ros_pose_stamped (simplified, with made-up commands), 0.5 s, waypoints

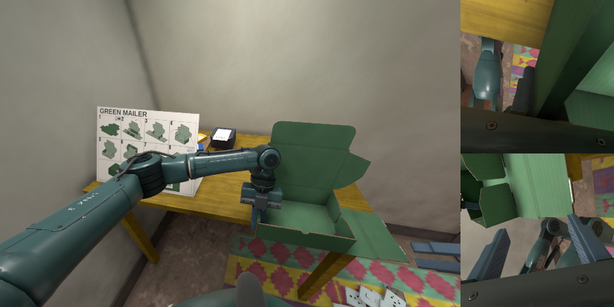R 315 -427 834, 27 77 -57, -6 -58 -81, 68. L 374 -46 804, -39 4 -92, -9 -100 -1, 9. Base. Camera 116 9 1243, 81 8 -58, 10 -100 0
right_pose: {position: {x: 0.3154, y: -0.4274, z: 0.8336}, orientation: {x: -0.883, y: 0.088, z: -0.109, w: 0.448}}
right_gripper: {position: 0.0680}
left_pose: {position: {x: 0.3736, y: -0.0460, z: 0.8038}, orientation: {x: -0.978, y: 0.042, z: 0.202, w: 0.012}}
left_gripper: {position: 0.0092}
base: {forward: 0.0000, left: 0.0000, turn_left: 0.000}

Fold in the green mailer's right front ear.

right_pose: {position: {x: 0.2894, y: -0.4534, z: 0.7297}, orientation: {x: -0.852, y: 0.178, z: -0.173, w: 0.462}}
left_pose: {position: {x: 0.3719, y: -0.0458, z: 0.8007}, orientation: {x: -0.975, y: 0.041, z: 0.217, w: 0.012}}
left_gripper: {position: 0.0000}
